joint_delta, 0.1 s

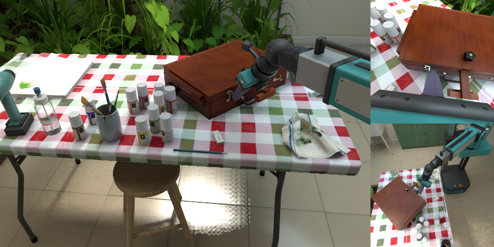R joints 54 86 79 4 -51 -8, 505 -597 71, 38 -43 -82, -74 -67 0, 0. Torso joints 551. Camera 539 325 665, 13 -78 -61, -99 -13 -5

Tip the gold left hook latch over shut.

R493502499495499509501
